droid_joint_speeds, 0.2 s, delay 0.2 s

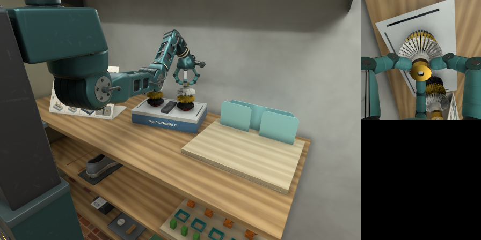R joints -15 71 54 -27 -94 -145, 692 108 1008, 0 0 -100, -87 49 0, 35, tips 0 -26 136, 22 13 136, -23 13 136. Torso joints 557. Base. Camera -215 -488 1366, 73 51 -45, 57 -82 0

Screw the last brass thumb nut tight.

[0.04, -0.03, 0.07, 0.29, 0.03, -0.39, 0.81, 0.000, 0.013, 0.000, -0.014, -0.009, 0.001, 0.019, -0.008, 0.001, 0.000, 0.000, 0.000, 0.00]
